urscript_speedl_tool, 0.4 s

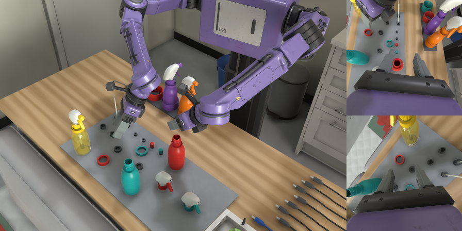R -184 820 845, -49 85 -18, -14 13 98, 55. L 23 748 804, -43 72 55, 80 1 61, 52. Base. Camera 945, 0 67 74, 100 0 0

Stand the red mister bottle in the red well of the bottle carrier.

speedl(in_tool([0.033, -0.047, 0.152, 0.03, 0.24, -0.46]), a=5) # right
rq_move(105) # right
speedl(in_tool([-0.038, -0.026, 0.018, -0.04, -0.10, 0.02]), a=5) # left
rq_move(115) # left
set_base([0.000, 0.000, 0.000])
